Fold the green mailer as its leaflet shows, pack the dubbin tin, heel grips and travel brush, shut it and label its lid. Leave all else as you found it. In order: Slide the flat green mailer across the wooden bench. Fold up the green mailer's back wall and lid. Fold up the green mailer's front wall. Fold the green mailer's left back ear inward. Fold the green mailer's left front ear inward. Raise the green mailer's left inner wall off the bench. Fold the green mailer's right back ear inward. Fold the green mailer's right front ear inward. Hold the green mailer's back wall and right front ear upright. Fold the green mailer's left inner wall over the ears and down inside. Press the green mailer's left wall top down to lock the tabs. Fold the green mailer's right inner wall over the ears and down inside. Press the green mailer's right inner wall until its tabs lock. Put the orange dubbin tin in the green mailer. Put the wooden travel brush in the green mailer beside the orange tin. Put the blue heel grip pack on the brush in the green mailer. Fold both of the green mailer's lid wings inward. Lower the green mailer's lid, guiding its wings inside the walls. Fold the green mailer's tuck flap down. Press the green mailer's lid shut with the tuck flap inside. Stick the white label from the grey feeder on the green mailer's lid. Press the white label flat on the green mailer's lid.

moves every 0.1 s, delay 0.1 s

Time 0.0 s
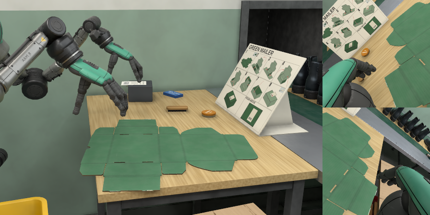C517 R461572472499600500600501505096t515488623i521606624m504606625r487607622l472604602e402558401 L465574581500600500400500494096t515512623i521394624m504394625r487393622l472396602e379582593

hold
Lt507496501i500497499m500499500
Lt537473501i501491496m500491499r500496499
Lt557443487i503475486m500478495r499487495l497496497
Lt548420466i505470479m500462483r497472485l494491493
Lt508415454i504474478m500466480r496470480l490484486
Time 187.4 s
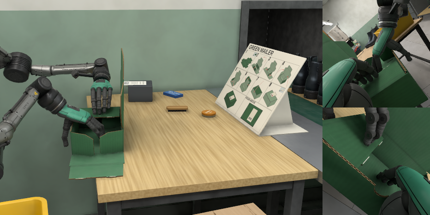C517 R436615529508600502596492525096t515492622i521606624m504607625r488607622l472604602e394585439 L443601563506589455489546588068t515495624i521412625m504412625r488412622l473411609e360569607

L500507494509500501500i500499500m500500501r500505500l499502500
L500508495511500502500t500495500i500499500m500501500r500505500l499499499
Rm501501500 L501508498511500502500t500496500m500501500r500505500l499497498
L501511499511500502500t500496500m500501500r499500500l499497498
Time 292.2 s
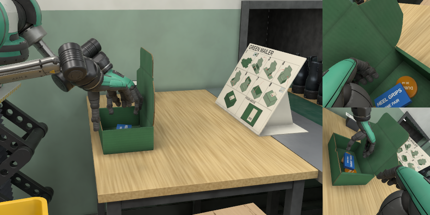C517 R466575476510597523541475588096t515488623i521606624m504607625r487607621l473601604e373544425 L470591538500600500400500498064t515493624i521414626m504414625r488413622l472411609e408577606

hold
hold
B497498501
B492494504
B485488507
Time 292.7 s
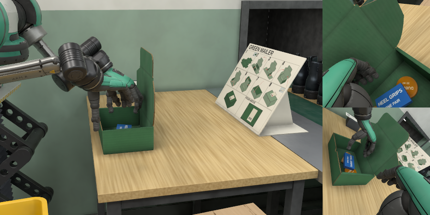C517 R466575476510597523541475588096t515488623i521606624m504607625r487607621l473601604e373544425 L470590538500600500400500498064t515493624i521414626m504414625r488413622l472411609e408577605

B478483510
B472478513
B468474515
B464471517
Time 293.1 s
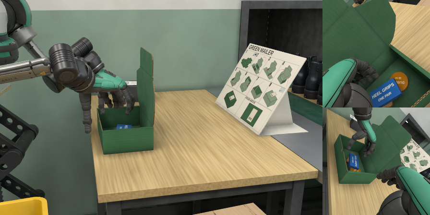C517 R460575472509597524539475589096t515488623i521606624m504607625r487607621l473601604e369544418 L462590534500600500400500495064t515493624i521414626m504414625r488413622l472411609e398577599

B462470518
B461469518
B461470518
B463471518
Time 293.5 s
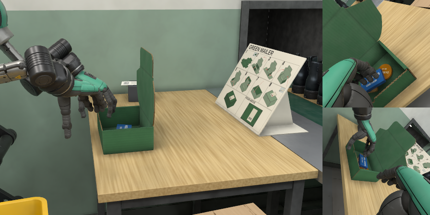C517 R449575463508597524534475591096t515488623i521606624m504607625r487607621l473601604e361544405 L448590525500600500401500490064t515493624i521414626m504414625r488413622l472411609e381577587

B466473516
B469475514
B474480512
B480485510
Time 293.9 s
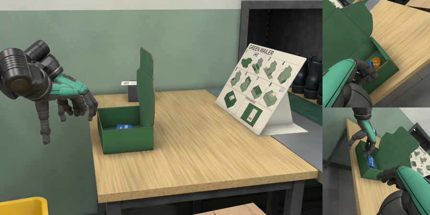C517 R439575454507597525530474592096t515488623i521606624m504607625r487607621l473601604e354544392 L435590516500600500401500485064t515493624i521414626m504414625r488413622l472411609e365577576

B487490506
hold
hold
hold
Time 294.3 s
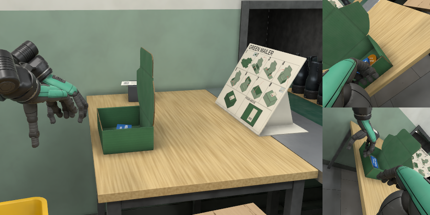C517 R435575451507597525528474593096t515488623i521606624m504607625r487607621l473601604e351544387 L429590512500600500401500483064t515493624i521414626m504414625r488413622l472411609e359577571

hold
hold
hold
hold
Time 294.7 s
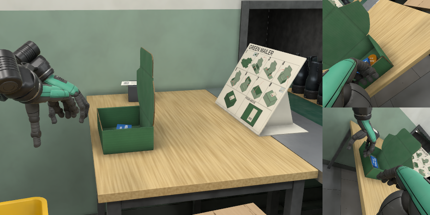C517 R435575451506597525528475593096t515488623i521606624m504607625r487607621l473601604e352544387 L430590513500600500401500483064t515493624i521414626m504414625r488413622l472411609e359577571

hold
hold
R500505500e501524509 L500504500e493511490
R500512500e503552519 L500512500e485526478
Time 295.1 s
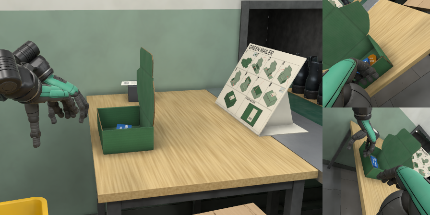C517 R436575451506597525528475593096t515488623i521606624m504607625r487607621l473601604e351544387 L430590513500600500401500483064t515493624i521414626m504414625r488413622l472411609e359577571

R500518501e505564525 L500519499500500501500e483535472
R501515501e506554523 L500515500500500500500e484532471
R500506500e506536518 Le484521472
R499499500e504517511 Le489508481
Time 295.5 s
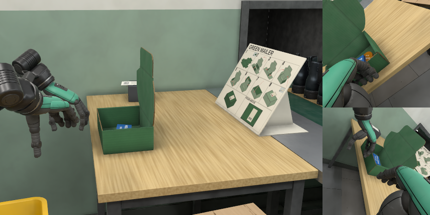C517 R436582451506597525528474593096t515488623i521606624m504607625r487607621l473601604e353567396 L430597513499600500401499483064t515493624i521414626m504414625r488413622l472411609e352589560

hold
hold
hold
R520495515504509507500t500501500i500499500m500499500r500498500l499498501 L513492521493496498500t500499500m500501500r500501500e510497522
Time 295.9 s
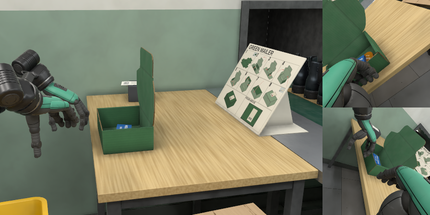C517 R435582451506597525528474593096t515488623i521606624m504607625r487607621l473601604e354571399 L430596513500600500401500483064t515493624i521414626m504414625r488413622l472411609e350591556

R540488530509519513500t500506501i500494501m500493500r500493500l500493503 L525483542487492497500t500493500i500506500m500507500r500506500l500506500e518492546
R549485537510524516500t500512501i500489501m500488500r500488500l500490504 L529480555486493497500t500488500i500511500m500512500r500511500l500511500e519486561
R549485537510525516500t500515501i500486501m500488500r500488500l500488503e540496514 L525481557488497498500t500489500i500511500m500511500r500512500l500511500e514481566
R548485536511525516500t500513500i500488500m500488500r500488500l499488501 L521482557491500498500t500498500i500501500m500501500r500506500l500505500e505482558
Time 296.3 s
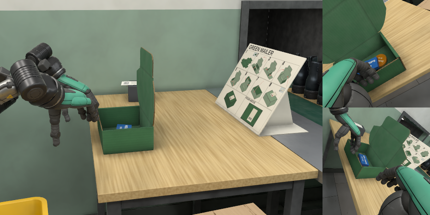C517 R448578461498594533551473581089t515494624i521599625m504599625r487599621l473591609e365568400 L438591526504599486403500476051t515487625i521420626m504421625r488419622l472418610e355588571

R547485536512525516500t500512500i500489500m500488500r500488500l499493499 L519482557492501498500t500493499i500503499m500501499r500504500l500503500e498487541
R547485536511525516500t500513500i500489500m500488500r500488500l499496498 L519483556492502498500t500497500i500503500m500502500e495491529
R547485537511524515500t500512500i500488500m500488500r500488500l500500499 L520484557492502498500t500499500i500503500m500502500
R547485537511524515500t500501500i500497500m500496500r500495500l500502500 L520484557492503498500t500495499i500505499m500503500
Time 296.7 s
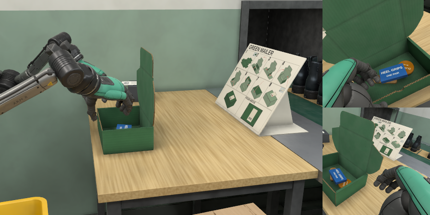C517 R468572476490586549582479553056t515511624i521583625m504584625r487583621l473578609e382567409 L447583550507596474403500477038t515479624i521426625m504426625r488427622l472424609e356582591

R547486537511525516500t500510498i500495499m500497499r500495500l500498500 L521484557491503499500t500499500i500501500m500501500
R547485537510525516500t499500500i500497500m500498500r500498500l500498500 L522483556491502499500t500501500
R543486535510524515500t500503500i500495500m500495500r500496500l500496500 L524482554490502498500
R527491522506516509500t500501501l500498500 L528480551487501497500i500499500
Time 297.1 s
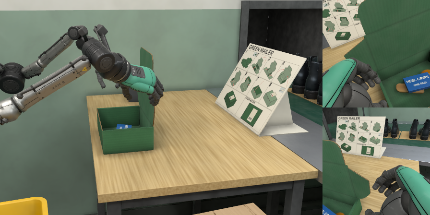C517 R488566492491575565598495520040t515520624i521575625m504577625r488576622l472577609e397565425 L456576574507592461402499481035t515478624i521428625m504428625r488427622l472425609e357577598

R510497509t501515498i500493499m500497499 L532478546484498497500
Rt500501500i501500500m500499500 L537476530480494496500
R500501501i500502500 L539479511478491496500
R499511511 L529498492485492498500
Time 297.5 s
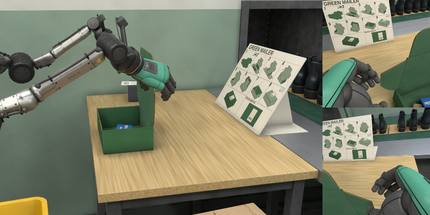C517 R495564498494571570600502506029t515527623i521570625m504573625r488573622l472575609e402563432 L469566592512580441402499479037t515479624i521427625m504428625r488427622l472425609e366567600

R498522522 L516517478
R498524524 L507524476
R498518519 L504518481
R499509510 L502510489
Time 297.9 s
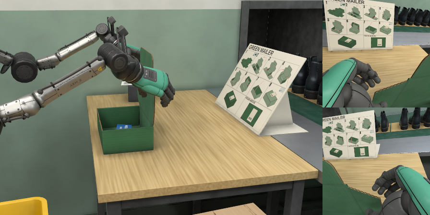C517 R494571505494571570600502506036t515521624i521573625m504573625r488573622l472575609e401566435 L478569586518571432404498472037t515479624i521427625m504428625r488427622l472425609e370567595

hold
hold
hold
hold
hold
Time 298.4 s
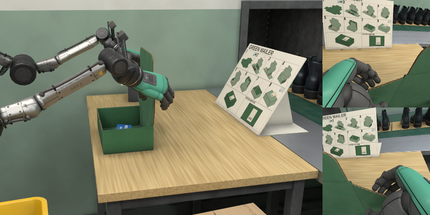C517 R494574508495571570600502506036t515521624i521573625m504573625r488573622l472575609e401567436 L479572583518571432404498472037t515479624i521427625m504428625r488427622l472425609e369568593

Rt500505500i500496500m500495500r500495500l500495500 Lt500496500i500505500m500504500r500506500l500504500
hold
Ri500496500m500495500r500495500l500495500 Lt500496500i500505500m500505500r500506500l500504500
Rt500504500i500496500m500495500r500495500l500495500 Lt500496500i500505500m500504500r500506500l500505500
Ri500496500m500495500r500495500l500495500 Li500505500m500504500r500506500l500505500
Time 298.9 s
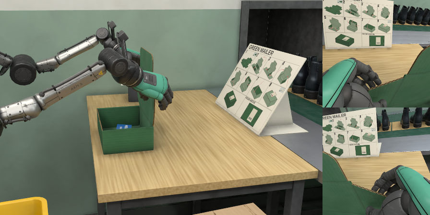C517 R494574508495571570600502506027t515526624i521568625m504567625r488567622l472569609e401567436 L479572583518571432404498472027t515475624i521433625m504433625r488434622l472429609e369568593

Rt500503500i500496500m500495500r500495500l500495500 Lt500497500i500505500m500505500r500506500l500505500
Rt500504500i500496500m500495500r500495500l500495500 Lt500496500i500505500m500505500r500506500l500506500
Rt500504500i500496500m500495500r500495500l500494500 Lt500496500i500505500m500505500r500506500l500506500
Rt500504500i500496500m500495500r500495500l500494500 Lt500496500i500506500m500505500r500506499l500506500
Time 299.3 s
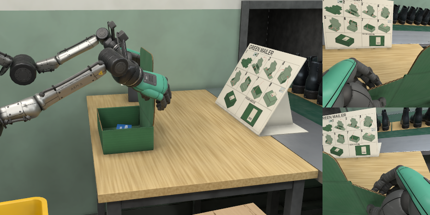C517 R494574508495571570600502506016t515530624i521563625m504561625r488561622l472563609e401567436 L479572583518571432404498472016t515471624i521439626m504439625r488442622l472437610e369568593

Rt500504500i500496500m500495500r500495500l500494500 Lt500496500i500506500m500505500r500506499l500506500
Rt500504500i500496500m500495500r500495500l501494500 Lt500496500i500506500m500505500l500506500
Rt500504500i500496500m500495500r500495500l501495500 Lt500496500i500506500m500505500l501506500
Rt500504500i500496500m500495500r500496500 Lt500496500m500505500r500501500
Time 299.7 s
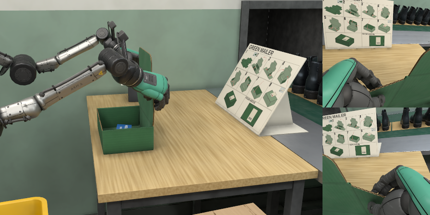C517 R494574508495571570600502506006t515535624i521558625m504554625r487555622l472555609e401567436 L479572583518571432404498472005t515466624i521447626m504445625r488448621l472444610e369568593

Rt500504500i500495500 Lt500495498i500504498m500500499l500505500
Rt500499500i500495500m500500499r500500499 Lt501485495i499508496m500502498r500502499
Rt500502499i500498500m500498499r500499499l500499500 Lt503476490i499512494m500504497r500504498
Rt501513496i500496498m501495498r500498499l500497500 Lt503475489i499514494
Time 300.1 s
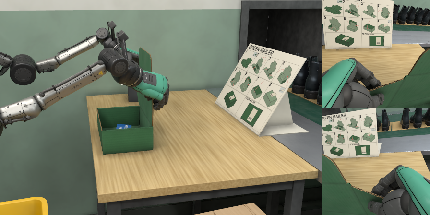C517 R494574508495571570600502506001t515536625i521553626m504553626r487553622l473553609e401567436 L479572583518571432404498472000t515463624i521450625m504448624r487448622l472450610e369568593

Rt502523491i500491495m501493497 Lt503475489i498515494m500506498r501504498l501501499
Rt503529487i499488493m501491495r501497499 Li496515493
Rt503527488i499488494r501496498 Lm500505498
hold
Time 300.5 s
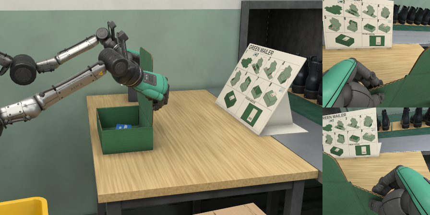C517 R494574508494571570600502506000t516540624i521552624m504552626r487552621l473550609e401567436 L479572583518571432404498472000t516462624i524450625m504449624r488448621l473451609e369568593

hold
hold
L499500500
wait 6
R499500500500502500500 L500500500500498500500
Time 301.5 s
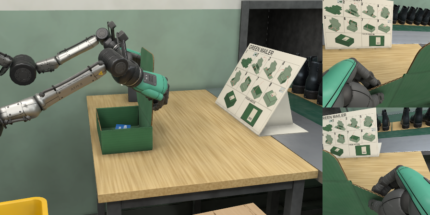C517 R494574508495571570600502506000t516540624i522552624m504552625r488551621l473550609e401567436 L479572583518571432404498472000t515462623i521449625m504449624r488449621l473451609e369568593

R499500499500505500500 L499500500500495500500m501506497
R499500499500506500500 L497500499500490500500
R499500500500507500500 L495500498501484500500
R498500500500509500500 L493500497501480500500
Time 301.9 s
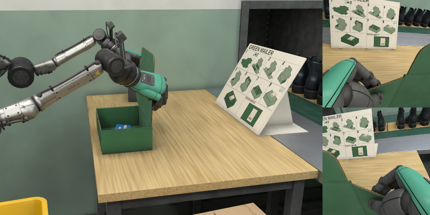C517 R494574508499571570600502499000t516540624i522552624m504552625r488552621l473550609e400568436 L478572583525571434407498462000t515462624i521450625m504449624r488449621l473451609e367571593

R495500499500513501500 L492500496500480500500
R493500500500516501500 L492500495500480500500
R492500501500518500500 L492500494500481500500
R491500502500519500500 L492500494500481500500e492511491
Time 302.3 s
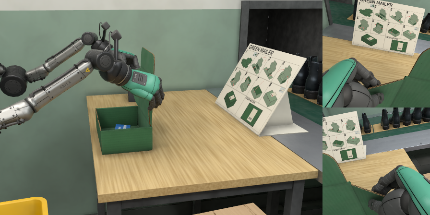C517 R492574508513572569598502480000t516540624i522552624m504552626r487552621l473550609e397571435 L476572582543571445422499437000t515462623i521450625m504448624r488447622l473451609e361578590

R491500502500519500500 L493500493500481500500e494506496
R491500503500519501500 L494500493500481501500e497503499
R491500504500519501500 L494500492500481501500e500500499
R492500505500519500500 L495500492500481500500e503500495
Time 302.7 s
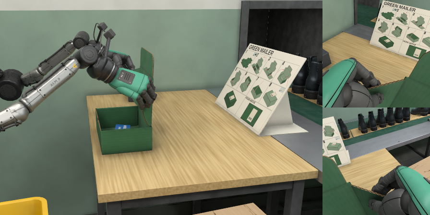C517 R489573509531572562589501454000t516540624i522552624m504552626r487553621l473550609e395575438 L473572580556572459442499418000t515462623i521450625m504448625r487447622l473451609e359582588

R492500506500519500500 L496500491500481500500e505499492
R492501506500519500500i498489495m500490495r501495498 L496500490500481500500e509496493
R493500507500519501500 L497500490500480500500t505476490m500507496e512493495
R494500507500519501500 L498499491500481500500e514491496
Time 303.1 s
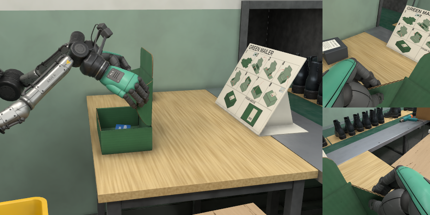C517 R486573510547572551573500431000t515540624i521552624m504552626r488552621l473550609e394577445 L471572577566572477467500406000t514462623i521450625m504448625r487447622l473451609e360581585

R495500507500518500500 L498499491500482501500e515489495
R495500506500515500500 L498499493500486501500e513489496
R497500505500510501500 L499499495500491500500e509492499
R498500503500505501500 L500499497500495500500e505495501
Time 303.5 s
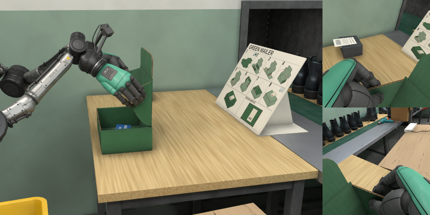C517 R485573512558572538555500416000t515540624i520552624m503552626r488552621l473550609e395577455 L471572575569572493490500401000t515462624i521450625m504448624r487447622l473451609e366577584

hold
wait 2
Lm501508495
Rt502519492i500491497m501492496r500497498 Lt504482493i499511496m501506497r501504498
R499500499501498500500t501507498i500497499m501497499r500499500 L498500500499502500500t501494498i500504499m500502499r500501499
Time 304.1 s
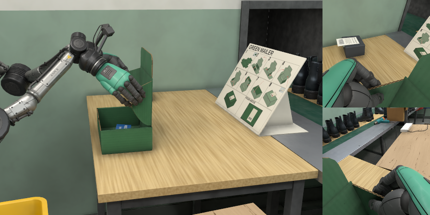C517 R484573512559572537553500415000t515540624i520552624m503552625r488552621l473550609e396577457 L471572574569572495492500400000t515462624i521450625m504448624r487447622l473451609e367576584

R498500499501496500500t500499500i500501500m500501500r500501500l500501500 L497500500499504500500t500501500i500499500m500499500r500499500
R496500500500492500500t500499500m500501500r500501500l500502500 L496500499500508500500t500501500i500498500m500499500r500499500l500498500
R495500503500488500500t500499500i500502500m500502500r500502500l500503500 L496499496500512500500t500502500i500498500m500498500r500498500l500497500
R494500505500485500500t500498500i500502500m500502500r500502500l500503500 L497499493499515500500t500502500i500499499m500498500r500498500l500497500
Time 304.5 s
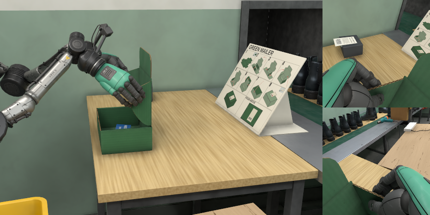C517 R484573512556572540558501418001t515538624i520555625m503554626r487553621l473551609e395578455 L470572574569572490486500401001t514463624i521447626m504446625r487446622l473451609e365577586

R493500506501483500500t500494500i500505499m500506499r500507500l500505500 L497499492499516500500t500506500i500493500m500494500r500493500l499494500
R493500505501482500500t500489500i500511499m500512499r500512500l500513500 L497500492500518500500t500511500i500484499m500488499r500491500l499483500
R494500506500481500500t500485500i500517499m501515499r500517500l499517500 L497500492500519500500t501515500i499482497m500486499r500487500l499480501
R495499506500482500500t500489500i501515499m501512500r500511500l500515500e498498482 L497499493499518500500t501510500i499486496m501485499r500489500e490499516
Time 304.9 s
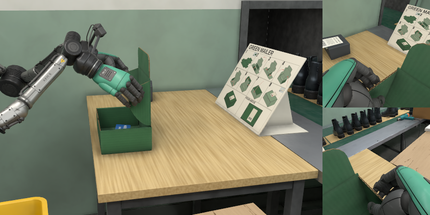C517 R481574514545572553575501434016t515532624i520565625m503561625r487560621l473558609e392579448 L468572571564572474463499407018t514470624i521435627m503438625r487439622l472441609e360579591

R495499505501483500500i501509499m501506500r500507500l500510500e499497483 L498500493499517500500t500504500i499492497m501489500r500492500l501492500
R495500505501484500500e499497485 L499500494499516499500
R496500504500485500500i501499500 L499500495500515500500i501502501
R497499502500487500500i501496500 L498500497500513500500i501506501m500503501
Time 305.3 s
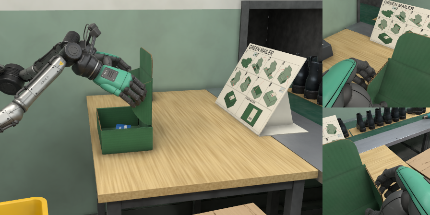C517 R478573517530572563589502455041t515521624i520583624m504574625r487573621l472574610e392579441 L467572567556571458441499419044t515479624i519418623m504422624r487427622l473426609e356578597

R500500498500489500500i501492501 L499500502500511500500i501509502m500505501
R510500485501489501500i501490501 L502501518499511501500i501510501
R520499472502489503500i501489500 L505500534497511502500i501511501
R522495474505494508500i501492500 L507496533491505505500i501508500
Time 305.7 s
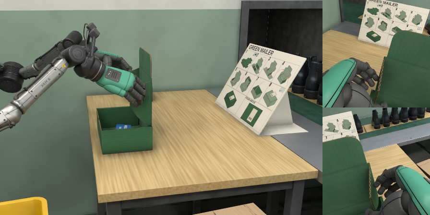C517 R479573515519572567596502471040t515521624i521579625m504573625r487573621l472575609e392577436 L467572569548572449428498430039t515479624i520423625m504426625r487427622l473425609e354577602

R517492485508502515500 L508492522486498510500i501503500
R513489494510507520500i500499500 L508490512483493513500i500499500
R511488498511509522500i499501500 L509489507481490515500
R510488499511510523500 L509489505480489515500
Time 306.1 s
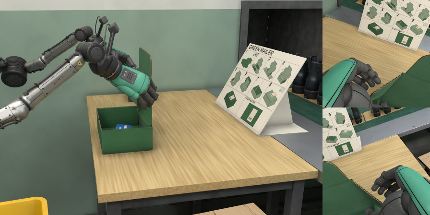C517 R486570508505566575593524473036t515521624i522571625m504573625r487573621l472575609e397572436 L470569579539566436429477433036t515479624i521429625m504427625r487427622l473425609e358572604

R509489499510511523500 L508488505480490515500i500499501
R509489499510510522500 L508489505480490515500
R509489500511510522500 L508489505480490516500
R509489500511510523500 L508489504481489516500
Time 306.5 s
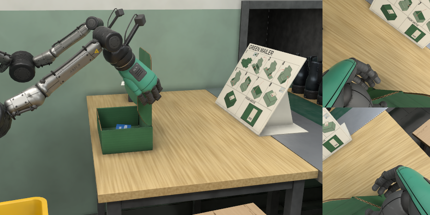C517 R490565508497553585575557467036t515521624i521572625m504573625r487573621l472575609e404565444 L473564581537553423448443436037t515479624i521428626m504427625r487427622l473425609e368566599

R509490500510510521500 L507489504482490514500
R505493499506506513500 L504493503489494509500
R501497499502502505500 L501498501496498503500
hold
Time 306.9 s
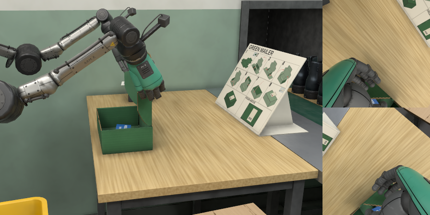C517 R493561508495540592551580468036t515521624i521572625m504573625r487573621l472575609e408558449 L476559582538540417469420448037t515479624i521428626m504427625r487427622l473425609e374559596

hold
hold
hold
Lt505498501i500496500
Lt528486499i501482500m499487503r500495501l500499500
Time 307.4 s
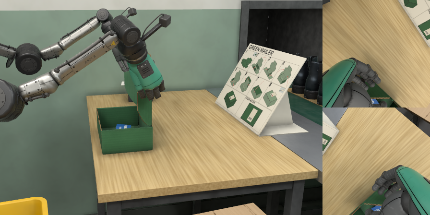C517 R493561508495539592551580468036t515521624i521572625m504573625r487573621l472575609e408558449 L476559582538540416469420448037t515479624i521428626m504427625r487427622l473425609e374559596

Lt547465486i503455491m499462502r498475501l497491499
Lt545447469i505442477m500443492r497454494l493479495
Lt519439457i504456475m501443478r496444480l490465486
Lt494451462i503477482m501465481r497457477l491464479
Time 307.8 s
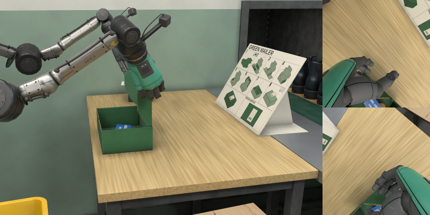C517 R493561508495540592551580468036t515521624i521572625m504573625r487573621l472575609e408558449 L476559582538540417469420448046t569435603i525373612m504377624r485389620l468409606e374559596

Lt486472479i501490490
Lt491489492m500492492r499492492
Lt494496499m500494493r500497496l499496496
Rt504502500i500504501 Li500499499r500498498
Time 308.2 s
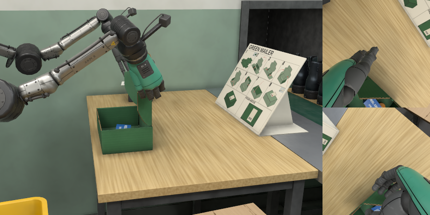C517 R493561508495540592551580468036t515521624i521572625m504573625r487573621l472575609e408558449 L476559582538540417469420448028t559397574i526357597m504350605r482357599l460379587e374559596

Rt529516498i501521500m500513503r500505501l500501500 Lm500498498
Rt548536485i503546491m500539502r499520502l497510499 Lt500500501l500499498
Rt545554469i505554479m500557492r497544496l493525494
Rt518560457i504542477m500557478r496555483l490538483 Lt501501500
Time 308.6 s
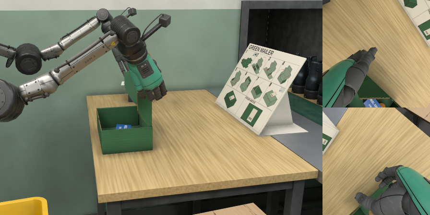C517 R493561508495540592551580468044t556545617i523608621m504602629r487588624l470582609e408558449 L476559582538540417469420448030t557396574i527357597m504347602r482355597l460377586e374559596

Rt490550463i503524481m500534481r497542480l491536477 Lt498499500l500499499
Rt488526479i501511489m500515489l495520484 Lt498499500
Rm500508493r499510491l498508492 Lt499499500
Rt495502500i500502498m500506494r499507493l500502497 Ll500498498
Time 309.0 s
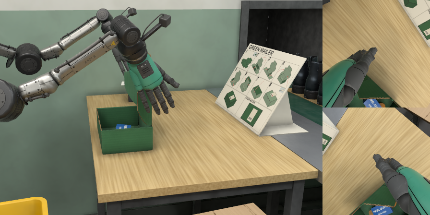C517 R493561508495540592551580468027t560602574i527642598m504647608r483639604l460621587e408558449 L476559582538540417469420448029t556396574i527357597m504347602r482355598l460377585e374559596

R498500507t497501501m500505495 L501499494t501500500e500498501
R495500518t497501501 L504499483
R492499527 L506499475500501500500
R491500530 L506500472t499500500
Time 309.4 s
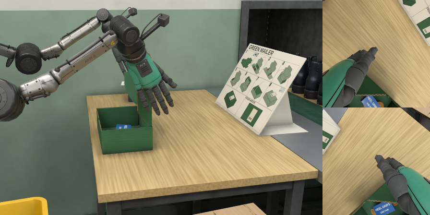C517 R492561513495539592551580468030t556604575i527643597m504654602r482645598l460622585e408558451 L477559577538540416469420448030t557397574i527357597m504347602r482355598l460376585e375558596

R491500526500500499500t501500500 L505500475
R491500519 L502499480500499499500t498499500
R491499514500501500500 L498499483500498499500
R491499512500503500500t499501500e498504501 L496500484500498500500
